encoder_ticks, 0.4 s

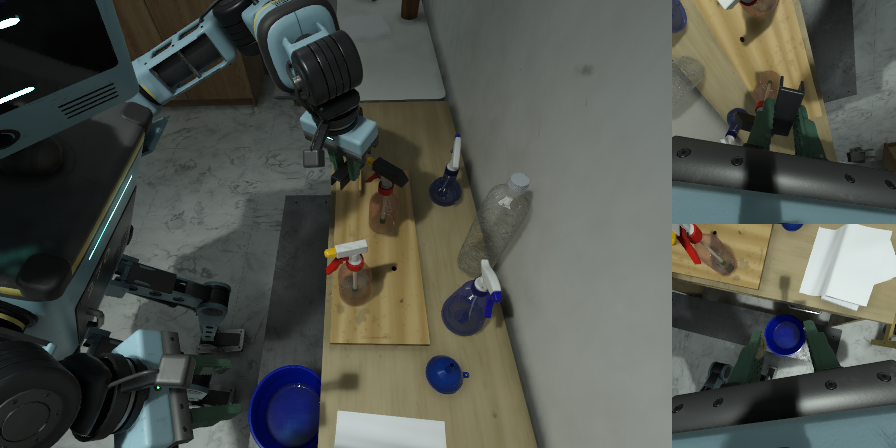R joints 142 73 -77 139 -83 84 44, 411 -250 267, 45 21 -87, 42 -91 0, 44. L joints 145 20 -93 83 -78 102 -61, 555 109 276, 10 13 -99, -84 55 -1, 22. Torso joints 324. Base. Camera 572 -330 720, -6 58 -81, 100 3 -5
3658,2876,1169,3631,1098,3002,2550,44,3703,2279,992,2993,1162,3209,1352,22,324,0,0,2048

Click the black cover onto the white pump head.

3658,2877,1169,3631,1098,3002,2550,44,3660,2219,1023,2981,1099,3148,1035,0,324,0,0,2048
